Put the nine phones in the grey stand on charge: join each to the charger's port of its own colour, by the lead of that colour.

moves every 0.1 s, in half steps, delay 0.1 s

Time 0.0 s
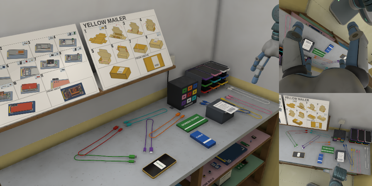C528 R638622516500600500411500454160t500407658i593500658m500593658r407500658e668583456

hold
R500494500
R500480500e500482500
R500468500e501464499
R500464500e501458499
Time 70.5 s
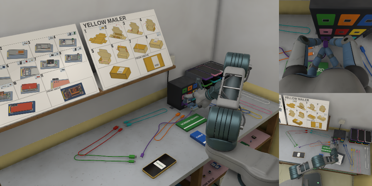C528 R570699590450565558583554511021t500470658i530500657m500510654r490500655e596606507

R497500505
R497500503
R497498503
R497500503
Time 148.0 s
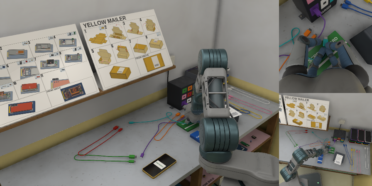C528 R570706565504573568568548444022t500470658i513500658m500511657r489500657e566594487

Rr512500496
R501502501500500500500m500492496
Rm500497498r512500494
Rm500499498r511500493
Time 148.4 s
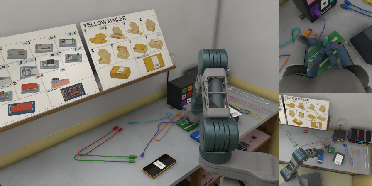C528 R570706565504573568568548444021t500470658i513500658m500510659r490500659e566594487

Rr507500495
Rm500498497r504500496
Rm500497496r503500496
Rm500495496r504500496
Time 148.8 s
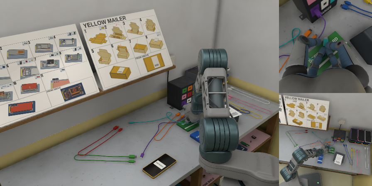C528 R570706565504573568568548444023t500470658i513500658m500511658r490500658e566594487

Rm500493496r505500496
Rm500491496r506500497
Rm500489497r506500499
Ri501500500m500489498r508500498
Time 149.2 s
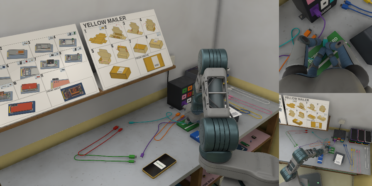C528 R570706565504573568568548444023t500470658i513500658m500512657r490500656e566594487

Ri509500500m500483492r516500492
Rr520500488
Ri509500500
Ri509500499
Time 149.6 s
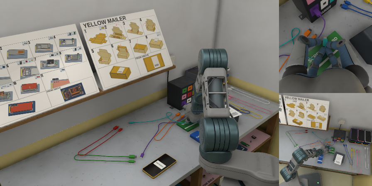C528 R570706565504573568568548444022t500470658i518500658m500511659r491500658e566594487

Ri510500500
hold
hold
hold
